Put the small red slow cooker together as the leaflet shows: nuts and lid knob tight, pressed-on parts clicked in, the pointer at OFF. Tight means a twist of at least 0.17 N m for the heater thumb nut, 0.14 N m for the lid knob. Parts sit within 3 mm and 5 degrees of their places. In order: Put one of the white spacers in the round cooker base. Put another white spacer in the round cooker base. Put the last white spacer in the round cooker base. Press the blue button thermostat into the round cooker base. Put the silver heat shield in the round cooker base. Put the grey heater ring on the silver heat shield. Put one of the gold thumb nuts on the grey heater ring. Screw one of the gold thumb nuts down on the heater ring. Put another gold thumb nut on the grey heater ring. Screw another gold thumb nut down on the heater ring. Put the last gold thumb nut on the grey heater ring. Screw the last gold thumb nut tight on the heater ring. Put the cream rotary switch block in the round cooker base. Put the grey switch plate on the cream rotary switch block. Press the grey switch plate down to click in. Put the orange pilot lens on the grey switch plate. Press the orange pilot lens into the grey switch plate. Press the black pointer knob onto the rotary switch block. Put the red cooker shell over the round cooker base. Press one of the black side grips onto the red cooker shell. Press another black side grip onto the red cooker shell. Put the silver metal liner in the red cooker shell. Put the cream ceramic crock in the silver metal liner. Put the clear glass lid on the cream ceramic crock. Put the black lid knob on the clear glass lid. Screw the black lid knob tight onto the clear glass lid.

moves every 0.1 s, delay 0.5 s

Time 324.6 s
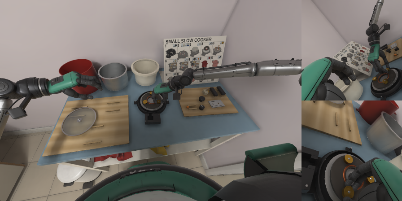C552 R515615342500600500409500542017t514532623i524564625m506563625r490542556l478542551e602528297 L442580323551582528428558462046t515484625i524423625m506423625r490460566l479461560e396586226 E491548

R500501499501544500500
R500501499501551500500e482517514
R500500500501555500500
R500501500501556499500e460514524
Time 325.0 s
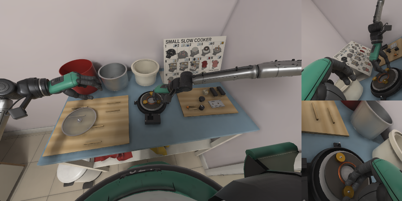C552 R515615342500600500429500570017t515532624i524564625m506563625r490542556l478542551e603531296 L442580323551582528428558461046t515484625i524423625m506423625r490460566l479461560e396586227 E491548

R500501500500556499500
R500500500500556499500e454516519
R498499500500556499500t505513496i498492498m500495498
R497499501500556499500e458519510
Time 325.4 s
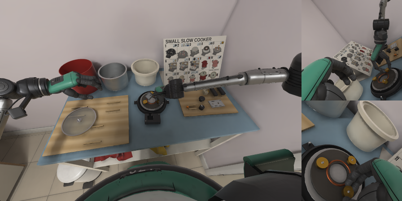C552 R515615342499600500493500600017t514532624i524564625m506563625r490542556l478542551e596537302 L442580323551582528428558462046t515484625i524423625m506423625r490460566l479461560e396586227 E491548

R497500501499556500500t510513496m500499500e460509509
R497500501499541500500e470498507
R497499502500519499500t512509497m500498499
Rt511508498i499491497
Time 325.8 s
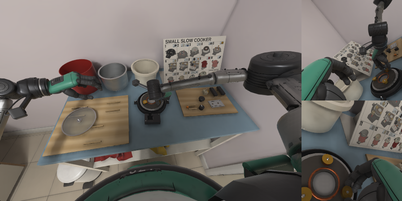C552 R515615342499600501569500573014t510532623i524564625m506558624r490542556l478542551e578544309 L442580323551582528428558462046t515484625i524423625m506423625r490460566l479461560e396586227 E491548

Ri499490497
hold
R499500502t505504499i499495499m500501500
R497499503t499500500i499500500
